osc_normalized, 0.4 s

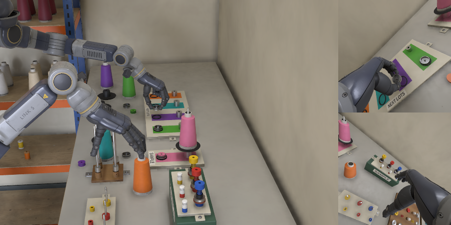R 478 -405 1087, 0 0 -100, 100 -1 0, 96, tips 15 -12 123, 21 106 124, 4 106 125, -13 107 122, -28 104 102. L 608 290 902, 4 -1 -100, -98 18 -5, 23, tips 15 -28 124, 24 -65 125, 6 -66 125, -10 -42 56, -22 -41 51. Base. Camera 530 -1515 1693, 6 91 -41, 100 -8 -1

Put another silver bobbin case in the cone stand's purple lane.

[0.000, 0.000, 0.000, 0.000, 0.000, 0.000, -1.00, 0.000, 0.000, 0.000, 0.000, 0.000, 0.000, 0.000, 0.000, 0.000, 0.000, 0.000, 0.000, 0.000, 0.000, 0.000, -0.001, -0.005, -0.107, 0.000, 0.000, 0.000, 0.84, 0.000, 0.000, 0.000, 0.000, 0.000, 0.000, 0.000, 0.000, 0.000, 0.000, 0.000, 0.000, 0.000, 0.000, 0.000, 0.000, 0.000, 0.000]
